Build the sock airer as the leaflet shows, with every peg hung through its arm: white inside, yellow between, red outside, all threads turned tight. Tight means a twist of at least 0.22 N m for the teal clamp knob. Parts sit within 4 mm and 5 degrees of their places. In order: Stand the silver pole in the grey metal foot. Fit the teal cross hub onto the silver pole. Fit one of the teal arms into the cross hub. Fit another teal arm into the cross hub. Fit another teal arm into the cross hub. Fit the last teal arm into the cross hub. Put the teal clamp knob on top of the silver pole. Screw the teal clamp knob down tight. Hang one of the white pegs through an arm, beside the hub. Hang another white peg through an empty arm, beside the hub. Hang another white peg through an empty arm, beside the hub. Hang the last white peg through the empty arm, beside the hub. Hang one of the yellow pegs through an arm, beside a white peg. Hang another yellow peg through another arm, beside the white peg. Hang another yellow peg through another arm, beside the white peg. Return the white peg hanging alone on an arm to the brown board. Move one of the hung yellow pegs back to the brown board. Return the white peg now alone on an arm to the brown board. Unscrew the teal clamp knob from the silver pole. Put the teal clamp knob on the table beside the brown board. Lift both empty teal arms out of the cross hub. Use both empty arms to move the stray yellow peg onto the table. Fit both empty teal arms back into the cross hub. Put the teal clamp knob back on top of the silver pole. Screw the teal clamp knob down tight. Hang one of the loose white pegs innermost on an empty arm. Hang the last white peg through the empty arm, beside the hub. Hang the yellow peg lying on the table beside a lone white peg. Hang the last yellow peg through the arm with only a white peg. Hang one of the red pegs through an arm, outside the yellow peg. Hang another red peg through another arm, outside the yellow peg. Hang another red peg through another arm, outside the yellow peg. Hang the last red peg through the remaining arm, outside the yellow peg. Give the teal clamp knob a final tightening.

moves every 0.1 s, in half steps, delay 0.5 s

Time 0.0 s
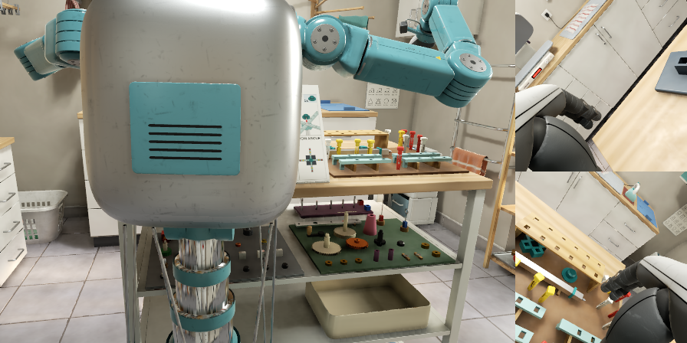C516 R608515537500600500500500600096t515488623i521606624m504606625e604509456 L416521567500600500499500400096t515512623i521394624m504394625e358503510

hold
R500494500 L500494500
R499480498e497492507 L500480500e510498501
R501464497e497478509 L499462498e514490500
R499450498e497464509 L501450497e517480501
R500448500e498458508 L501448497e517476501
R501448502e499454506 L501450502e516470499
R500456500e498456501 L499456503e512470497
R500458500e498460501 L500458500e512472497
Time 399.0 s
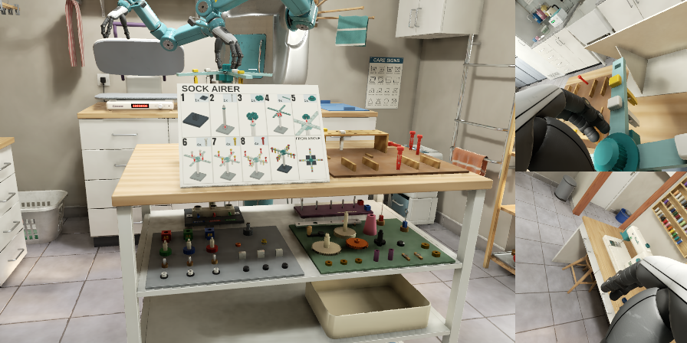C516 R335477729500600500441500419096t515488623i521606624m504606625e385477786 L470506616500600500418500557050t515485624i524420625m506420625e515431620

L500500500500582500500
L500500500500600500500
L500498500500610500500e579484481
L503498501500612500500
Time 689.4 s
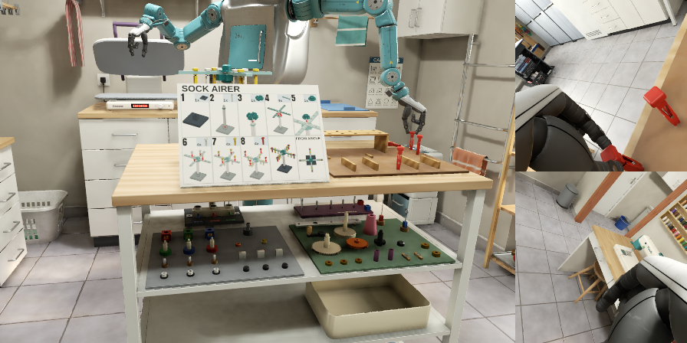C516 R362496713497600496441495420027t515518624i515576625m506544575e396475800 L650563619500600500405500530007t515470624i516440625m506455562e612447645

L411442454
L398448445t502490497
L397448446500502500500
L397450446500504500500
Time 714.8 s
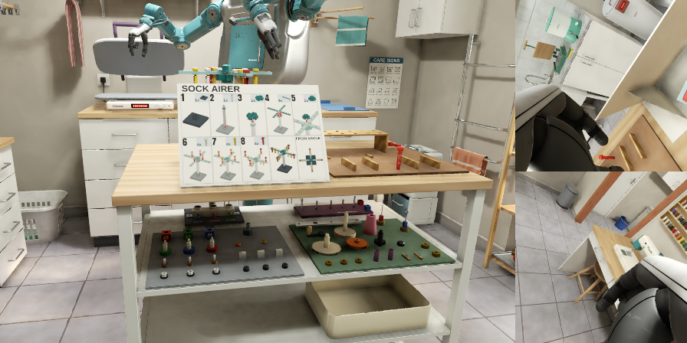C516 R362496713497600496441495420027t515518624i515576625m506544575e396475800 L515497585537592510474500596016t515475624i515431625m507456574e560429612

L579574449499502498500
L579572449499504498500
L583572452501506497500
L588570451501508497500
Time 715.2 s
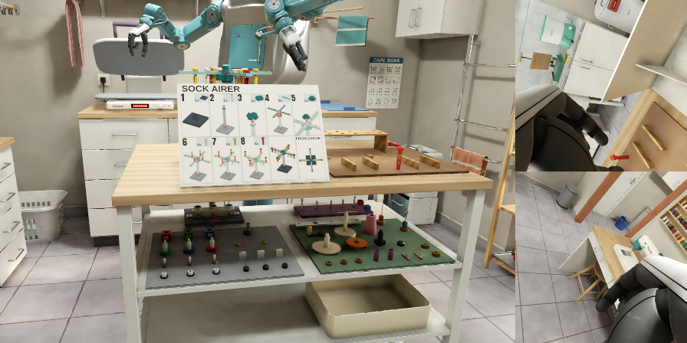C516 R362496713497600496441495420027t515518624i515576625m506544575e396475800 L537508580544589508483499599017t515475624i515431625m507456574e578437616

L591566453499510496500
L593560455498514494500e515526512
L595556455499516491500e512526511
L596552457498518489500
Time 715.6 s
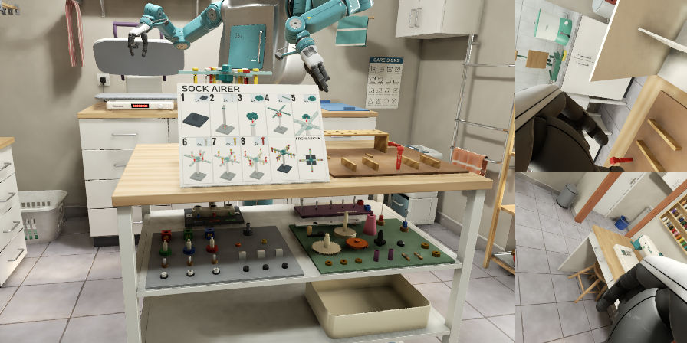C516 R362496713497600496441495420027t515518624i515576625m506544575e396475800 L554523570546588508485499599017t515475624i515431625m507456574e587446620

L598548459498520489500
L599546460498522489500
L591540463498522489500
L580536468498520489500
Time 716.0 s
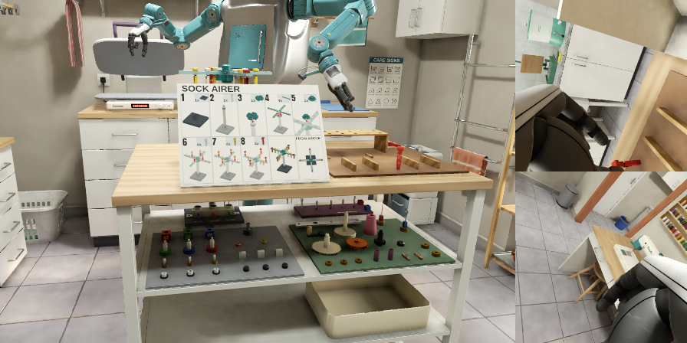C516 R362496713497600496441495420027t515518624i515576625m506544575e396475800 L574537560550586505492499600017t515475624i515431625m507456574e590451623

L564530474497516492500
L549524479498512494500
L533516485497508495500
L522508490498504497500
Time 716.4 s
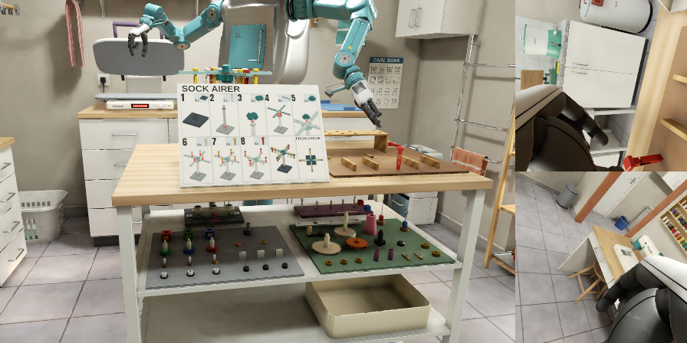C516 R362496713497600496441495420027t515518624i515576625m506544575e396475800 L595547551558582497505499600017t515475624i515431625m507456574e591455624

L509504496
hold
hold
hold
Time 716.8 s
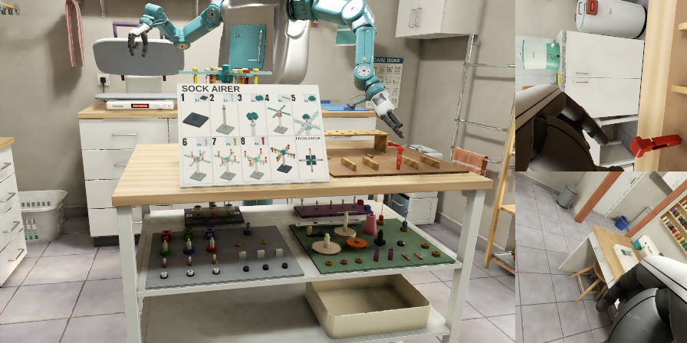C516 R362496713497600496441495420027t515518624i515576625m506544575e396475800 L610554545562578490517499598017t515475624i515431625m507456574e588462623

L492510498500506500500
L483520499500512500500
L481530501500512500500
L486534500498508501500
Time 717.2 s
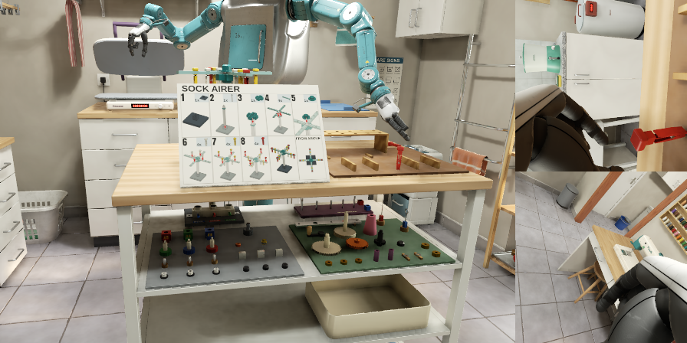C516 R362496713497600496441495420027t515518624i515576625m506544575e396475800 L613555544563577488519500598017t515475624i515431625m507456574e587464623

L494530499
L498522501
hold
hold
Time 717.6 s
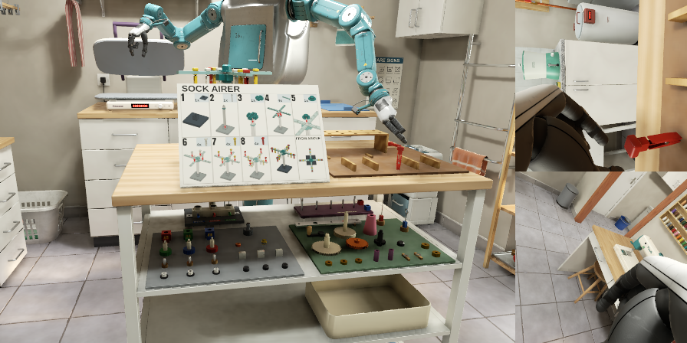C516 R362496713497600496441495420027t515518624i515576625m506544575e396475800 L611557544562577485524500597017t515475624i515431625m507456574e586465623

hold
Lt500496500i500505500
hold
Lt500496500i500505500
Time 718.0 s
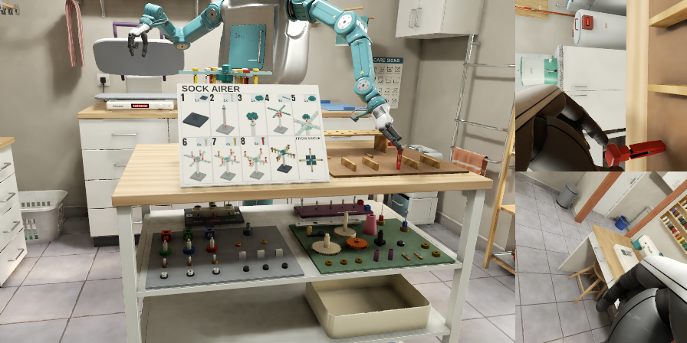C516 R362496713497600496441495420027t515518624i515576625m506544575e396475800 L609563544562577483527500596017t515475624i515431625m507456574e583471623

Lt500496500i500505500
Lt500496500i500505500
Li501505500
Lt500499500i500502500
Lt501497499i501504499m500500499
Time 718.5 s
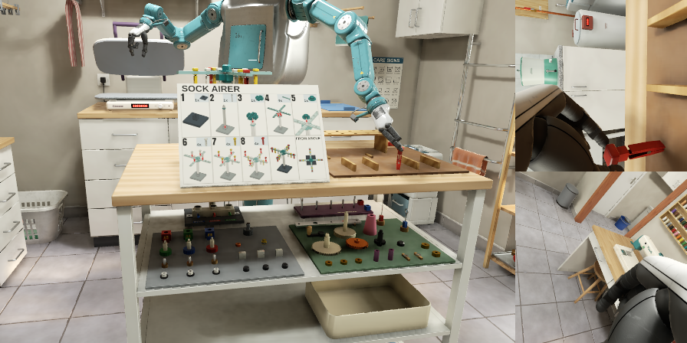C516 R362496713497600496441495420027t515518624i515576625m506544575e396475800 L609563544562577483527501596012t515473624i515434625m507456574e583471623

Lt501493498i501508497m500500497
Lt501490497i502511496
Lm500500497
Lt501489497m500500497
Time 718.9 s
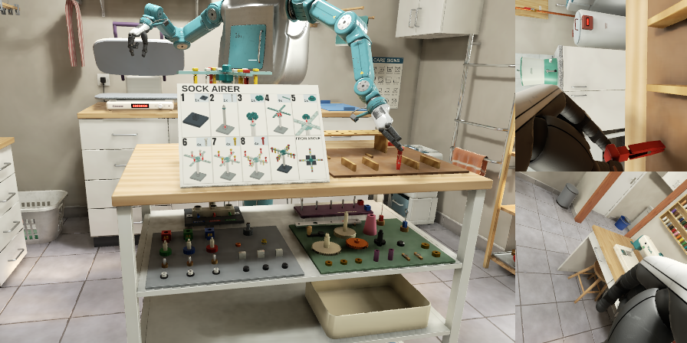C516 R362496713497600496441495420027t515518624i515576625m506544575e396475800 L610563544562577483527501596007t515469624i515439626m507456574e583471623

Lm500500497
Lm500500497
hold
L500498500m500500497
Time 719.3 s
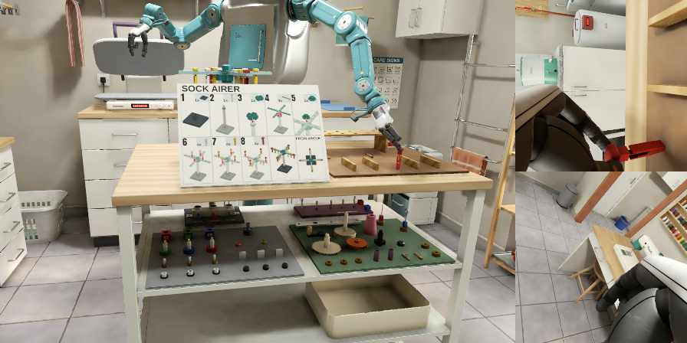C516 R362496713497600496441495420027t515518624i515576625m506544575e396475800 L610563544562577483527501596006t515469624i516441625m507456572e583471623

L500484500
L497466499
L488444503500502500500m500500497
L471428510500506500500
L444424521500508500500
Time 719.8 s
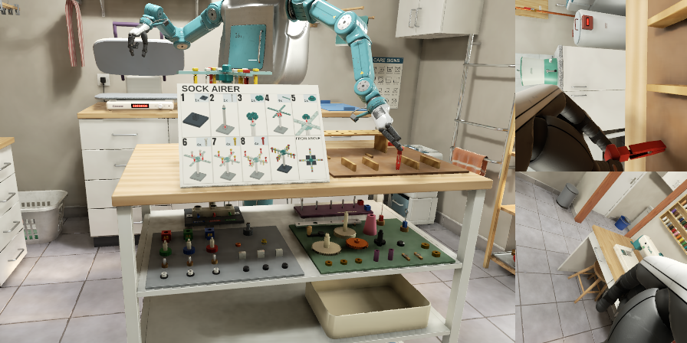C516 R362496713497600496441495420027t515518624i515576625m506544575e396475800 L610563544562577483527501596005t515469624i516441625m507456568e583471623

L418426528500512500500
L405428530500514500500
L403430531502514499500
L403430531502514499500
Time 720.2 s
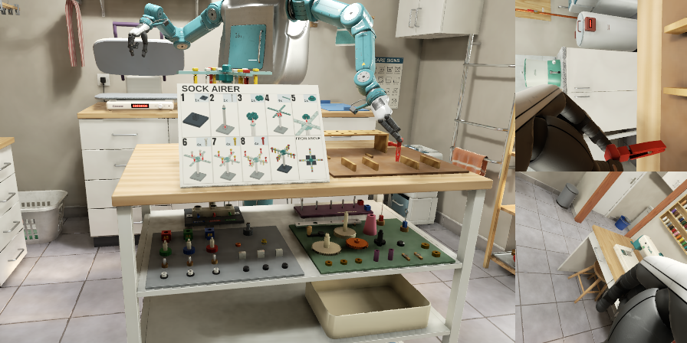C516 R362496713497600496441495420027t515518624i515576625m506544575e396475800 L608554544562577482528501596005t515469624i516441625m507456565e588464623

L403430531500514500500
L403430531500514500500
L403430531500514500500
L402432530500514500500
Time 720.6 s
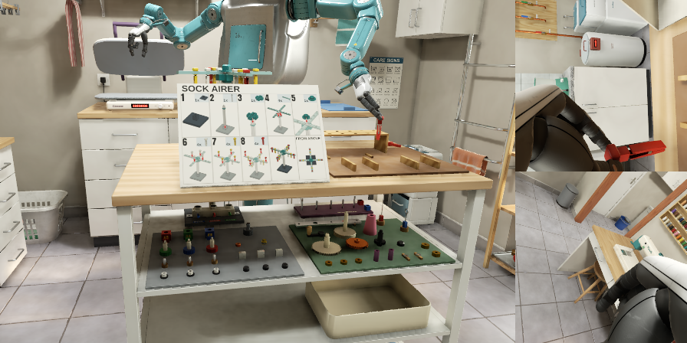C516 R362496713497600496441495420027t515518624i515576625m506544575e396475800 L591539550560577476536501593005t515469624i516441625m507456564e598453629

L400434531500514500500
L399436529502514499500
L399438529502514499500
L397442530500516500500e461488463
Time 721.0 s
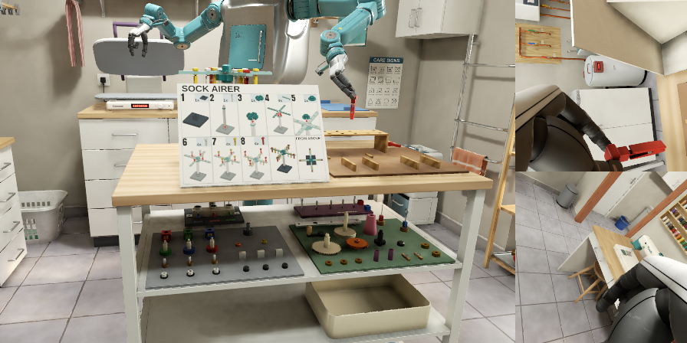C516 R362496713497600496441495420027t515518624i515576625m506544575e396475800 L570524556557576470546501589005t515469624i516441625m507456563e602449633

L395444530500516500500
L394444528500516500500
L392448529500516500500
L392448529500516500500e429478456
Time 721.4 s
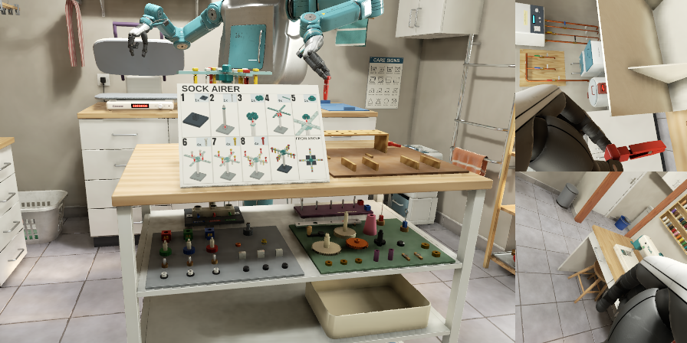C516 R362496713497600496441495420027t515518624i515576625m506544575e396475800 L549510563554576464555501584005t515469624i516441625m507456563e600448630

L392450529502514499500
L392450529500514500500
L389452529500516500500
L389456529500516500500
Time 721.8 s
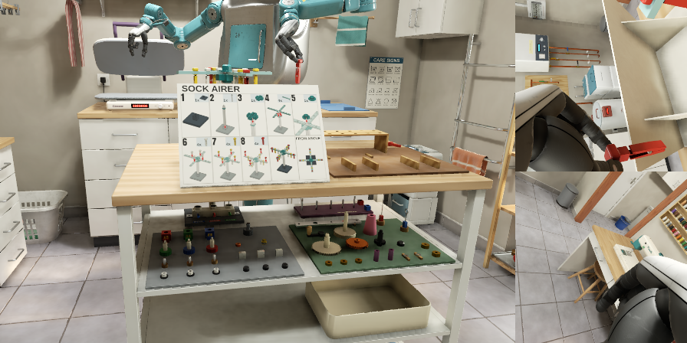C516 R362496713497600496441495420027t515518624i515576625m506544575e397474800 L527498569549576458564501577005t515469624i516441625m507456563e591446623

L389462531500516500500e407476480
L388472534500516500500e405478487
L385482536500516500500e403484492
L383496537500516500500e396492500
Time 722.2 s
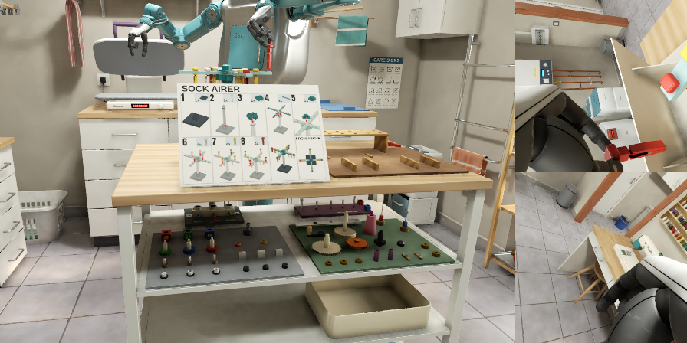C516 R362496713497600496441495420027t515518624i515576625m506544575e396475800 L504487575545576453572501569005t515469624i516441625m507456563e575442614

L383504537501514502500e398500506
L387518540501514502500e398506513
L391526539500514500500
L402530537498512501500
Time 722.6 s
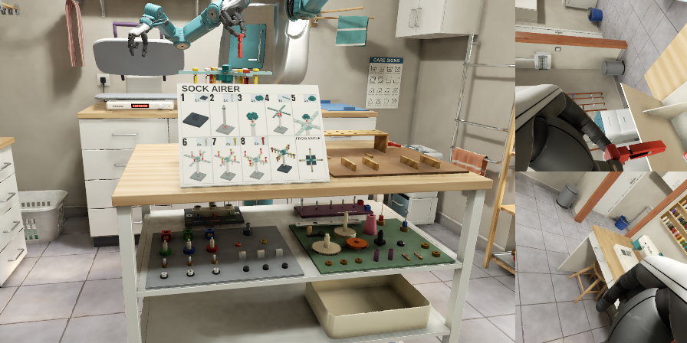C516 R362496713497600496441495420027t515518624i515576625m506544575e396475800 L480480581539576448580500561005t515469624i516441625m507456563e555437610

L412528535499510503500
L428526529501510502500
L444520521500508500500t502489497i501508498m500499499
L461514514
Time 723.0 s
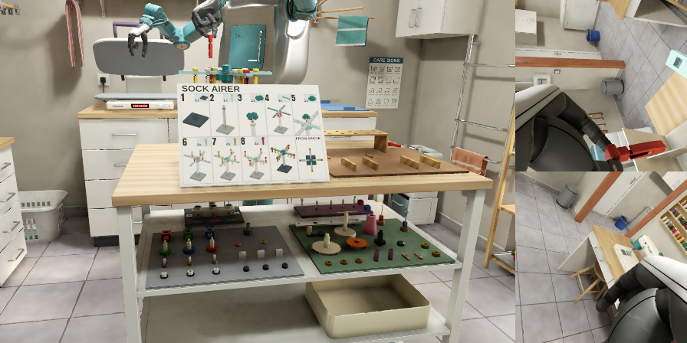C516 R362496713497600496441495420027t515518624i515576625m506544575e396475800 L455482589534576445585499552005t515469624i516441625m507456563e533436611

L475510509498504501500
hold
L497502499i501510497
L500500500501500502500e500494500
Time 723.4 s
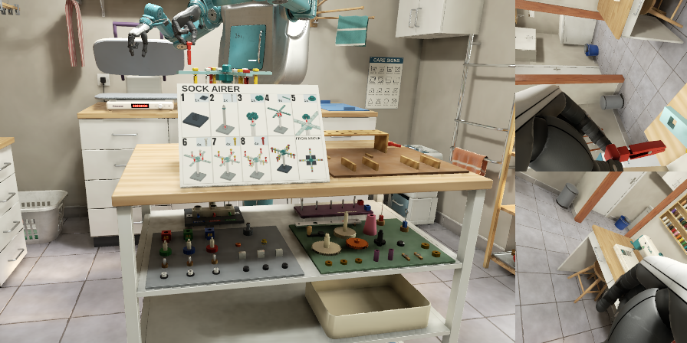C516 R362496713497600496441495420027t515518624i515576625m506544575e396475800 L438487596530577443589499546005t515469624i516441625m507456563e516440616

L500500500
hold
hold
L502502499502504499500
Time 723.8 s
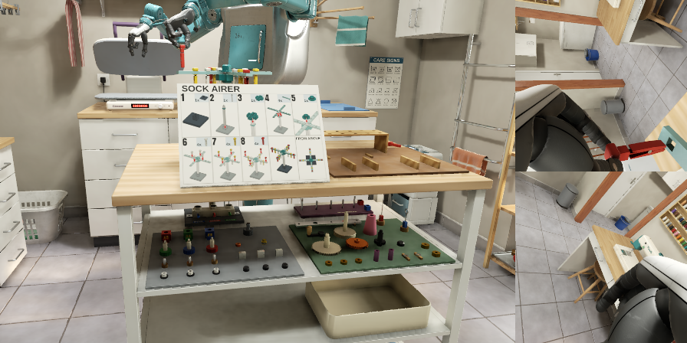C516 R362496713497600496441495420027t515518624i515576625m506544575e396475800 L433489597529576442590500544005t516468624i516439626m507455563e511442618

L503504501502508499500
L503510501502508499500
L503514501502508499500
L500514500
L500512500t500491498
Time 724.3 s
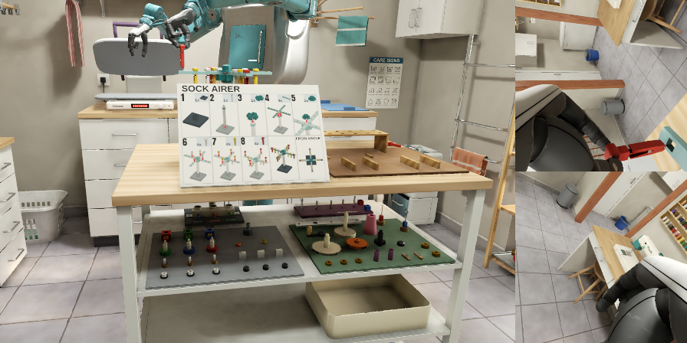C516 R362496713497600496441495420027t515518624i515576625m506544575e396475800 L433489597528577442590500544005t516468624i515440626m507455563e511441618

L500508500
L500506500
L500504500
hold
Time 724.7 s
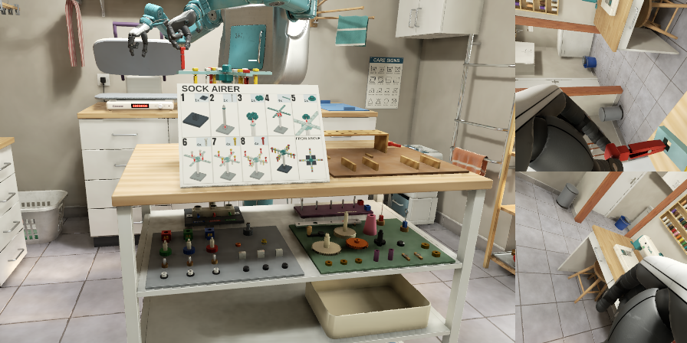C516 R362496713497600496441495420027t515518624i515576625m506544575e396475800 L433491597526577442592499539005t516468624i515440626m507455563e513442617

hold
L500512500
L500526500
L500542500500498500500
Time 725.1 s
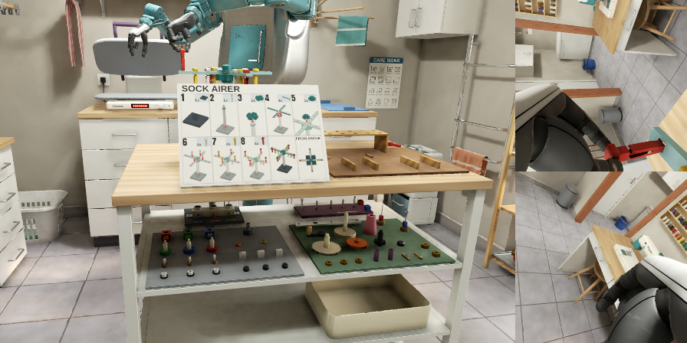C516 R362496713497600496441495420027t515518624i515576625m506544575e396475800 L433493597525577442592499539006t516468624i515440626m507455563e514443617

L500550500
L500548500
L500540500e495516503
L500530500
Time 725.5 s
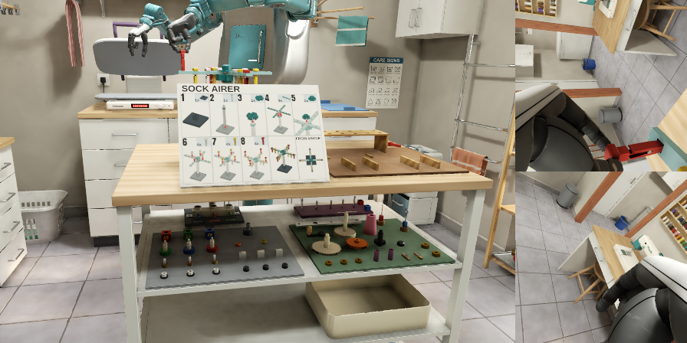C516 R362496713497600496441495420027t515518624i515576625m506544575e396475800 L433494597525577442592499539006t516468624i515440626m507455563e513444617

L500520500
L500510500
hold
hold
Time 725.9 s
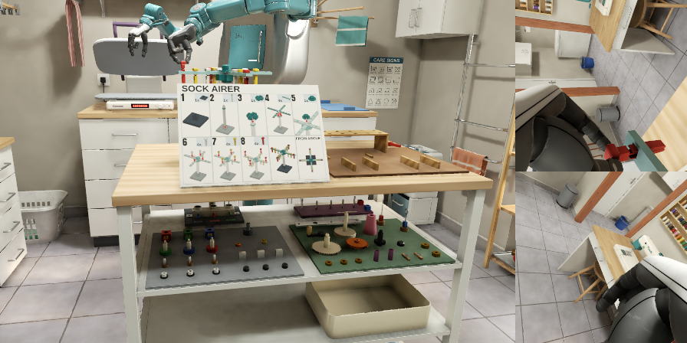C516 R362496713497600496441495420027t515518624i515576625m506544575e396475800 L433503597526577442592499540006t516468624i515440626m507455563e513449617

Lt500493498i501508498
Lt500498499i500503499
Lt500501500i500499500
Lt500501500i500499500
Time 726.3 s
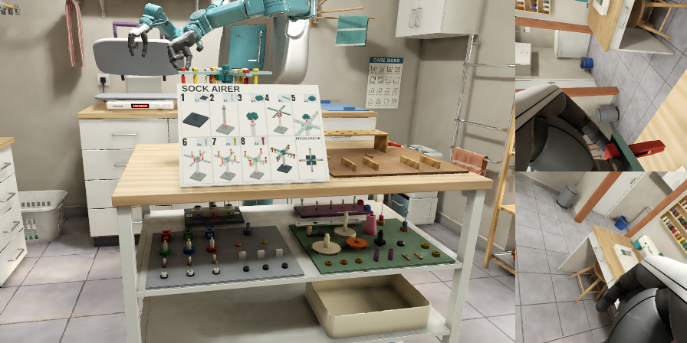C516 R362496713497600496441495420027t515518624i515576625m506544575e396475800 L433508597526577442592499540006t516468624i515440626m507455563e512451618

Lt500502500i500498500
Lt500502500i500498500
Lt500506500i500493500m500500502
hold
Lm500501507
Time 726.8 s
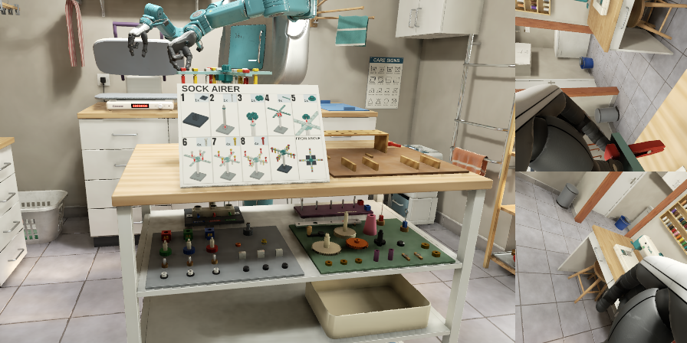C516 R362496713497600496441495420027t515518624i515576625m506544575e396475800 L433508597526577442592499540007t515469624i515439626m507455563e512451618

Lt500501500m499500506
Lm499500506
hold
Lm500500502
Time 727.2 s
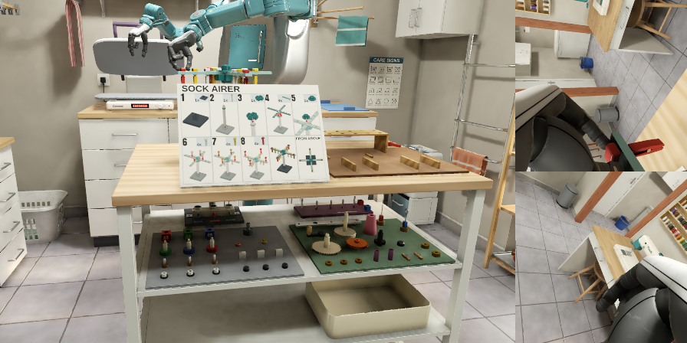C516 R362496713497600496441495420027t515518624i515576625m506544575e396475800 L433508597526577442592499540011t515472624i515436626m507455563e512451618

Lm500500502
hold
Lm500500502
L498492501
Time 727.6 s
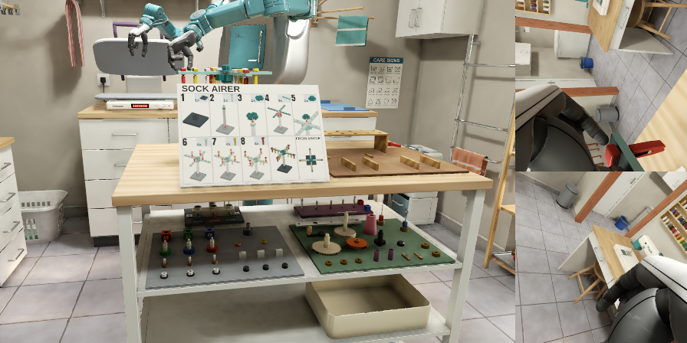C516 R362496713497600496441495420027t515518624i515576625m506544575e396475800 L433508597526577442592499540017t515475624i515431626m506455570e512451618

L498476504m500501501
L504452502502502499500m500501501
L514430496508506497500
L532414486514514493500t500501500
Re501500502 L552406470522522490500e575440472
L568404462527528487500
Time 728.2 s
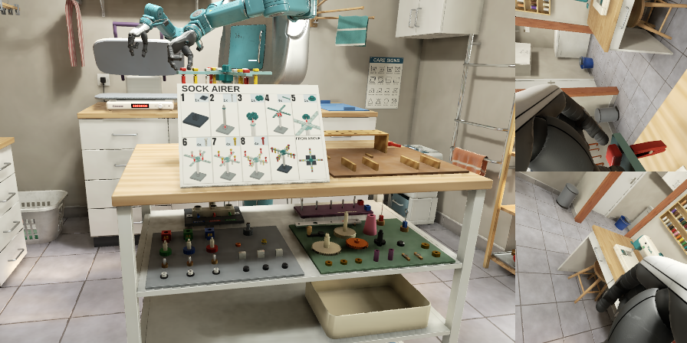C516 R362496713497600496441495420027t515518624i515576625m506544575e396475800 L433507598526577442592499540017t515475624i515430626m506456573e512451618

L579408459530530484500
L586420464532532483500
L599436468532534486500
L611458476530534487500
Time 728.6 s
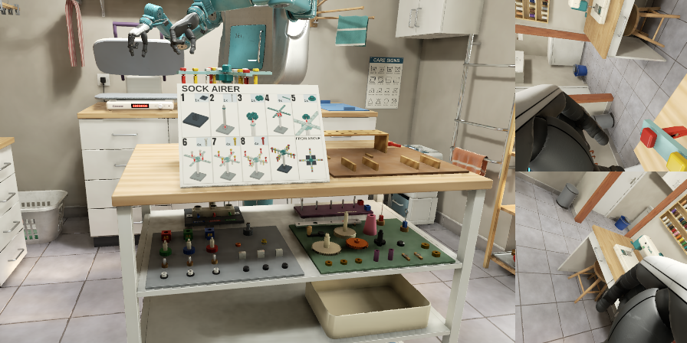C516 R362496713497600496441495420027t515518624i515576625m506544575e396475800 L437492596525580446594493532017t515475624i515430626m506457574e517444615

L621480484530534487500
L624502494528532488500
L623522500527530489500e589518508
L621534505525528491500e585520513
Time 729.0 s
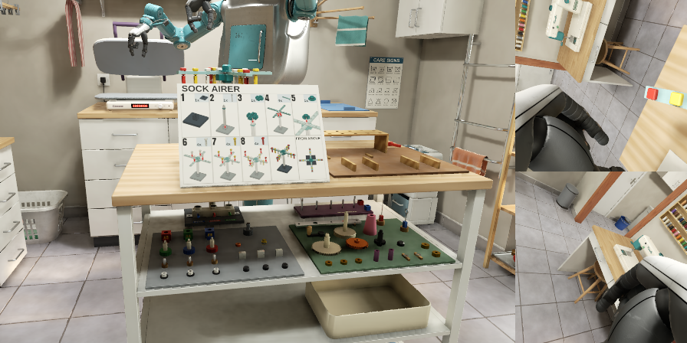C516 R362496713497600496441495420027t515518624i515576625m506544575e396475800 L454474589523588458597478508017t515476624i515430626m506457574e536434611

L621540508524526489500e582524518
L621542508524526489500e574524520
L618540508523528487500
L616544511523530487500
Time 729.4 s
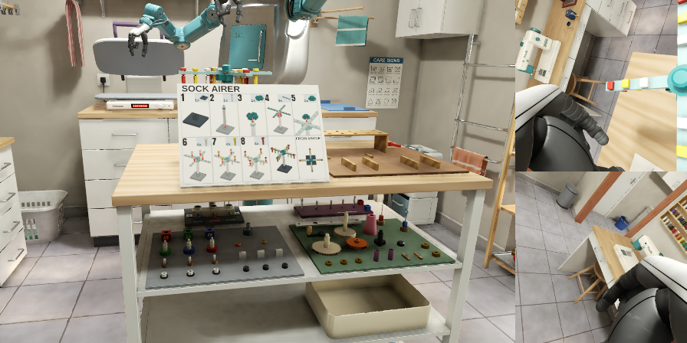C516 R362496713497600496441495420027t515518624i515576625m506544575e396475800 L479471587521593471594473479017t515476624i515430626m506457574e555435610

L614548520523530484500
L608552529524534482500
L602558540522538478500
L592566551520540477500
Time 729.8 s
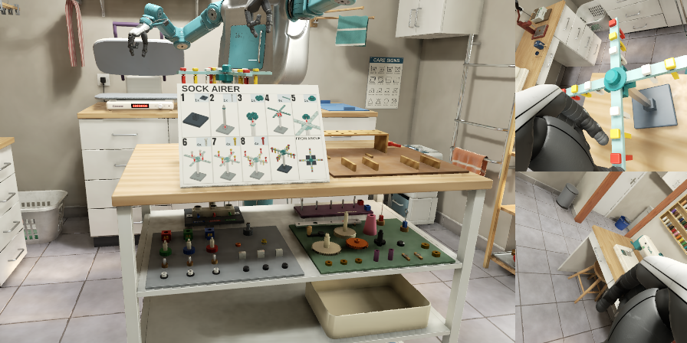C516 R362496713497600496441495420027t515518624i515576625m506544575e396475800 L504479589522596482586472457017t515476624i515430626m506457574e573440614

L582570561519542475500
L569574571518544473500
L559576581517544472500
L552576585514544471500
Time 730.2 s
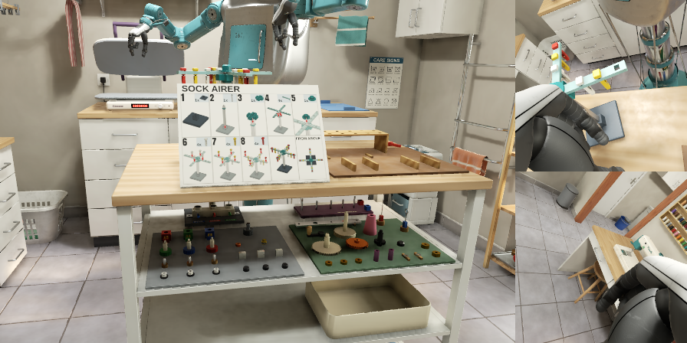C516 R362496713497600496441495420027t515518624i515576625m506544575e396475800 L527488594529595491570473434017t515476624i515430626m506457574e584444619

L548576586510544472500
L546576587507546471500e492520496
L547576589506546469500e483522489
L552576585503544472500
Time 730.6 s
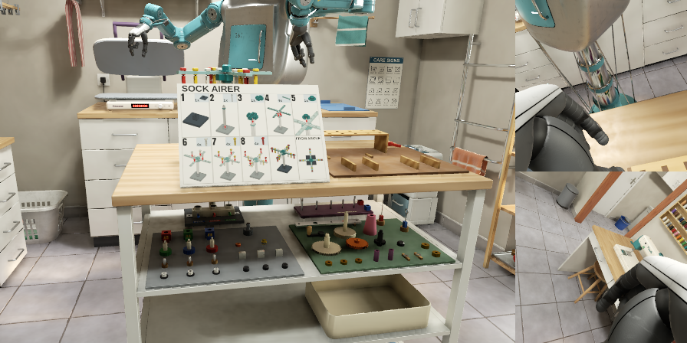C516 R362496713497600496441495420027t515518624i515576625m506544575e396475800 L544503607543590492541473413017t515476624i515430626m506457574e590447622

L559576581501544473500
L569576574501546473500
L578574566499546474500
L587572555498544475500
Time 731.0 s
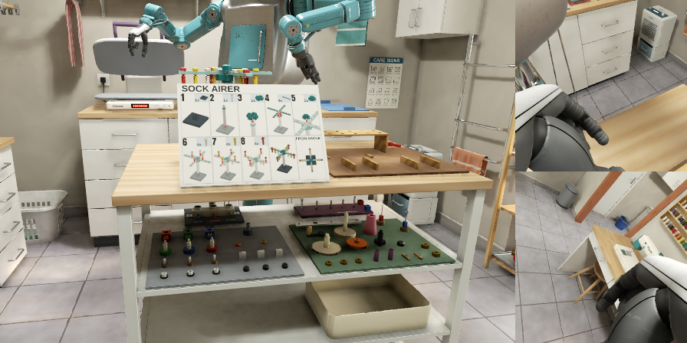C516 R362496713497600496441495420027t515518624i515576625m506544575e396475800 L555519625557580480504474404017t515476624i515430626m506457574e591452623

L595568545497544478500
L603564535497542481500
L608562524498540482500
L609560516498540482500e515548533
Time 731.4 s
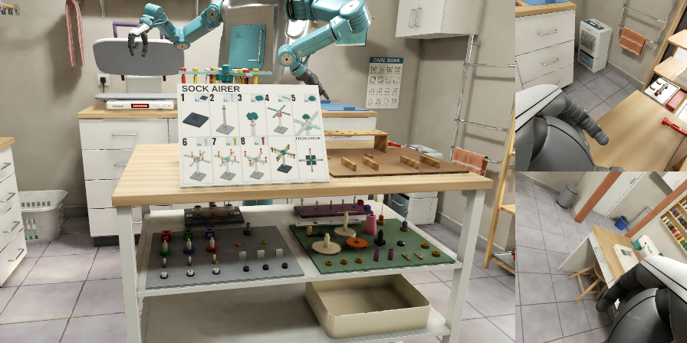C516 R362496713497600496441495420027t515518624i515576625m506544575e396475800 L569535641563567461466478408017t515476624i515430626m506457574e586461621

L610558513498540482500e526550545
L613556514496538483500e531550557
L613556514494538484500e528550563
L607552513493538486500e523552567
